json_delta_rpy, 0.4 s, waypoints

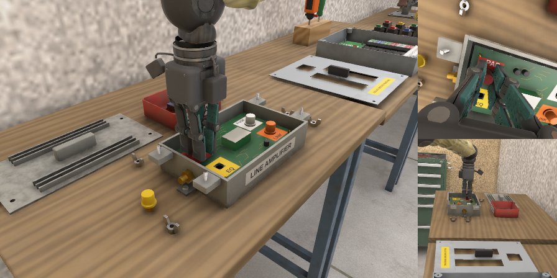R 723 -140 54, 0 0 -100, -21 -98 0, 14. Camera 466 253 352, 44 -73 -52, -86 -51 -1

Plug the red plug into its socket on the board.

{"arm": {"position": {"x": 0.5, "y": 0.5, "z": 3.7}, "rotation": {"roll": 0.0, "pitch": 0.2, "yaw": 0.0}, "grip": 0.00}}
